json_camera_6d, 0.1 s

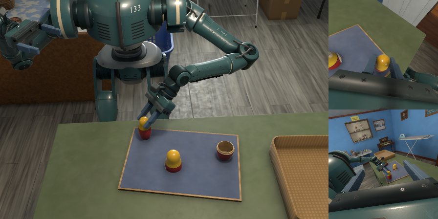R -388 -227 1070, 93 29 -24, -37 66 -66, 110. L -73 42 1164, -61 77 20, -53 -58 62, 36. Base. Camera 1703, -2 -73 -69
{"right": {"position": [-0.388, -0.227, 1.070], "rotation": [0.034, -0.695, -0.718, -0.370, 0.658, -0.655], "gripper": 0.110}, "left": {"position": [-0.073, 0.042, 1.164], "rotation": [-0.593, -0.274, -0.757, -0.530, -0.576, 0.623], "gripper": 0.036}, "base": [0.000, 0.000, 0.000]}

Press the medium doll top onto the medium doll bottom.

{"right": {"position": [-0.387, -0.227, 1.070], "rotation": [0.034, -0.695, -0.718, -0.370, 0.659, -0.655], "gripper": 0.110}, "left": {"position": [-0.073, 0.046, 1.168], "rotation": [-0.596, -0.267, -0.757, -0.530, -0.577, 0.621], "gripper": 0.026}, "base": [0.000, 0.000, 0.000]}
